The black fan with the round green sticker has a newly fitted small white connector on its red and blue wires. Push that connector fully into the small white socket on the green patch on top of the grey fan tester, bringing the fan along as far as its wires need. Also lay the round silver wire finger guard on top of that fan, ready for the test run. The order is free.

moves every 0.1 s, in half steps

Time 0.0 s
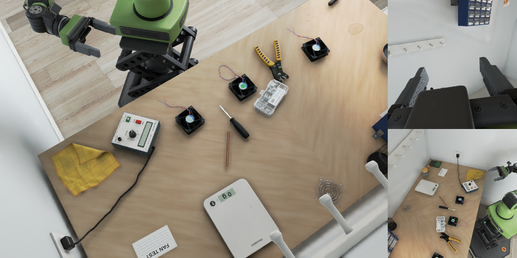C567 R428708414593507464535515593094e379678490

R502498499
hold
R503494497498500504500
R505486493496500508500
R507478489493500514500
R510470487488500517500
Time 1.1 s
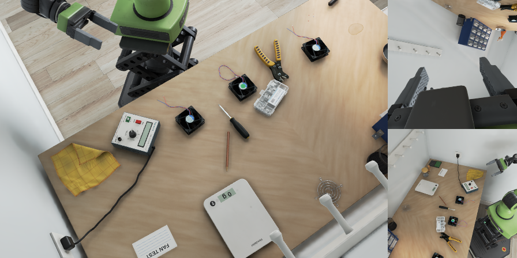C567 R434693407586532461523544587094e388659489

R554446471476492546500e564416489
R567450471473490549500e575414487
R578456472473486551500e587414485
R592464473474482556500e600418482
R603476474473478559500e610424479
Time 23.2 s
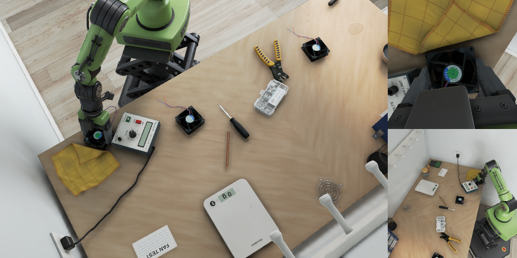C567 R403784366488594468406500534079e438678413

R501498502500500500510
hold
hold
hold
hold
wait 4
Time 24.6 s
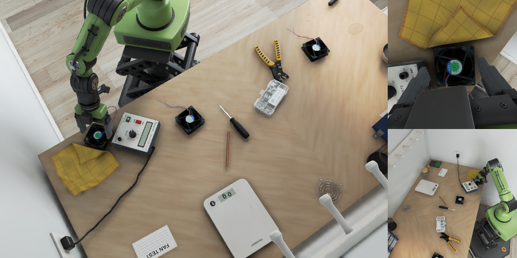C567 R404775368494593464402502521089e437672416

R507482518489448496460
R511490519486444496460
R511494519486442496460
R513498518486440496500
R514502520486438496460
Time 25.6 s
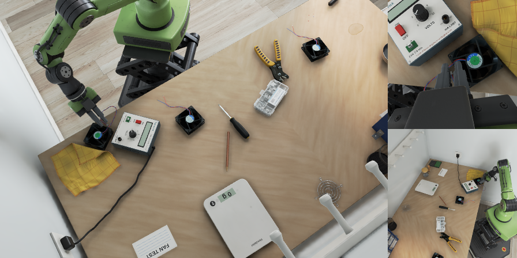C567 R410776378544582463435501424010e412682423

R512508527486440496500
R509504521489458496500
R503500510494482499500
R503498503
R503498500500500500500
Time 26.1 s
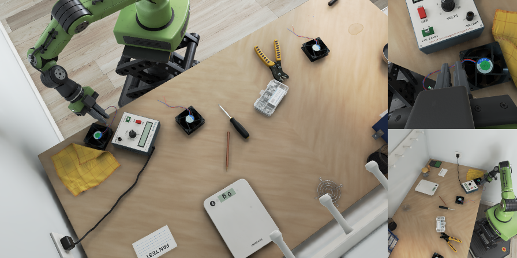C567 R411777381554579470455496411010e407688424

hold
hold
R504506502493500488500
R507514499484500474500e439556533
R506520501479500468500e426570549
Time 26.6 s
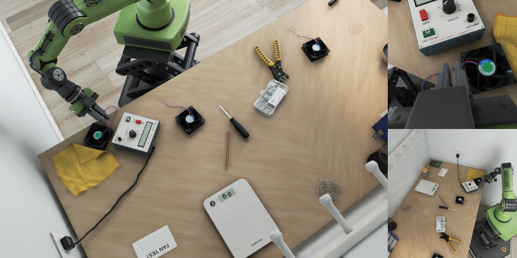C567 R412779381563570465455495411010e401694427

R504516499479500471500e432576549
R503514500486500480500e455558537
R502514499e477538516
R500510497499500498500e491518508
R502506496e495508504
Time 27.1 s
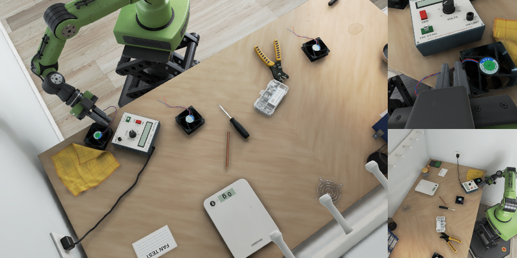C567 R412783380570559460455494411010e391706434

R500502497e495502507
R500500500e495502504
R501498502500500500500e498502501
Re500498500
hold
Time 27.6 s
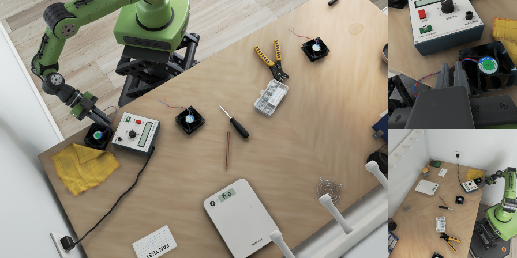C567 R412783380570558460455493411010e390707435

R503498500
hold
hold
hold
R503498500
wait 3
R498500501
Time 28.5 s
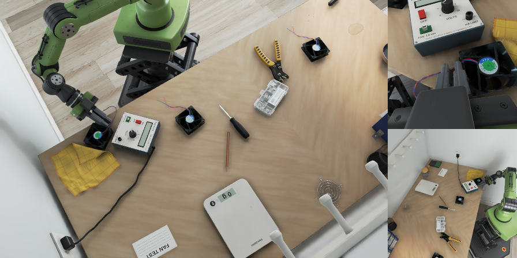C567 R412784380570558460454493411010e390707435

R497500503
R498500501
R501500502
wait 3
R503500500500500500496
hold
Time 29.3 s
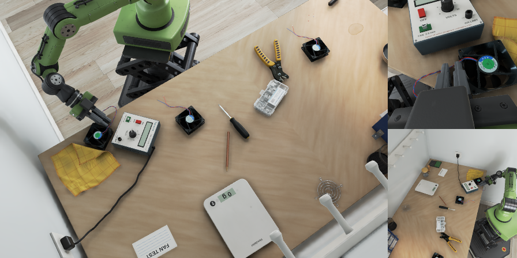C567 R411784380570558460455493411010e390707435

hold
hold
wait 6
R503492500
R504482499501500502500
R506472501504498507500
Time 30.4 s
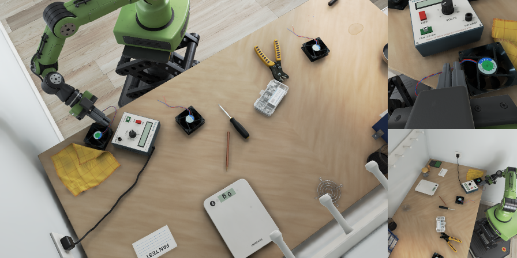C567 R412782380570559460455494411006e390706435

R508468501507498515500
R511466501511496519500
R516462500512496521500
R520460499515494527500
R523460499516494531500
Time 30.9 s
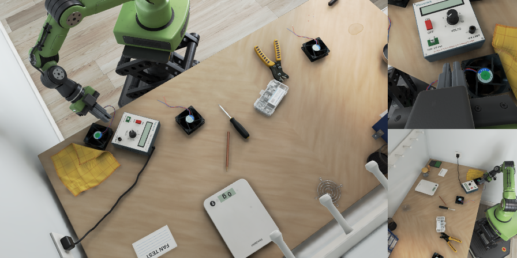C567 R415773380558575469459494409006e401687429

R528464500518494534500
R531470500519494536500
R537478501519494539500
R540484501518494540500
R543490501518494540500
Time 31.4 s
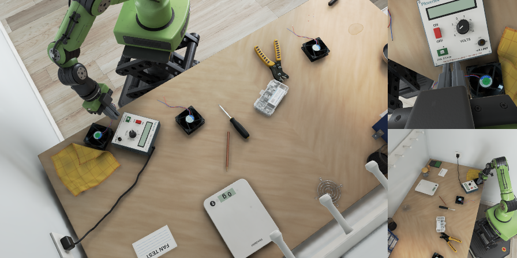C567 R424767380531594485465497406006e427668423

R543496501519494539500
R540502501517494536500
R537506501514494533500
R535508502513494531500
R533508502510496528500
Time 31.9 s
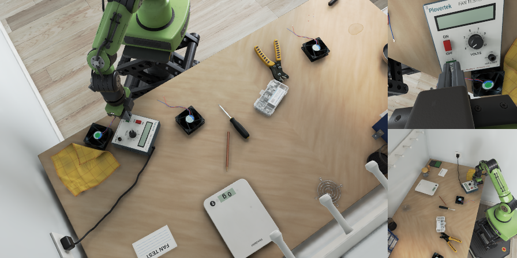C567 R433769379502600499470500404006e451664420

R520504502505498519500
hold
R498498501500500500500
hold
hold
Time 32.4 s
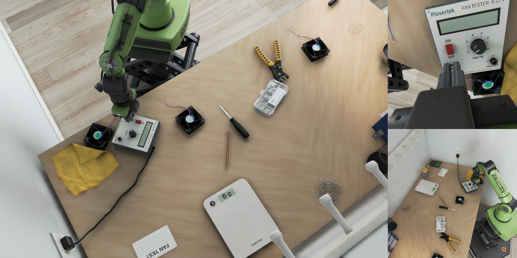C567 R435769379497600501471500404006e457665419

hold
R501498502
hold
R500500503
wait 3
R491510505
R484522506
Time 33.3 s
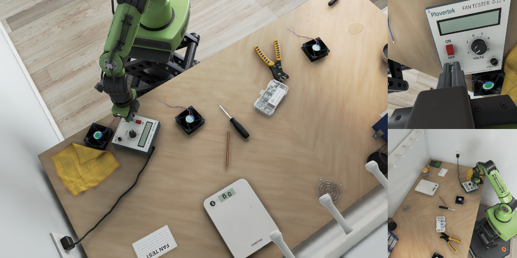C567 R434770380497600501471500404006e457665419

R487524506
R494518502
hold
R501502502
hold
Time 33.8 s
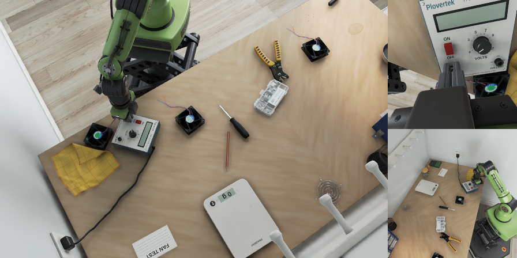C567 R433774380497600501471500404006e456668417

hold
R501500502
R501498502
R501496502
R503496500
hold
R503498500
hold
R506496501
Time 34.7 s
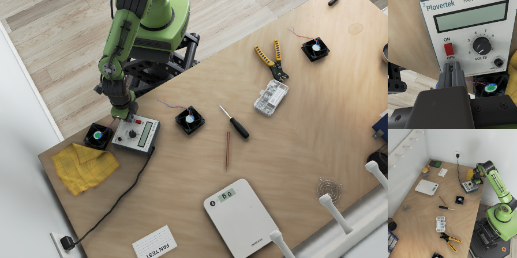C567 R433774380497600501471500404006e456667417

hold
hold
R503498500
hold
hold
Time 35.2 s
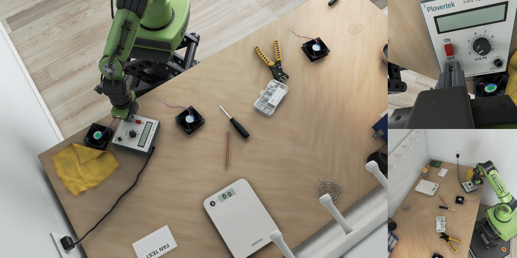C567 R433774380496600501471500404006e457667417

hold
hold
R506498501
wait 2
R503500500
hold
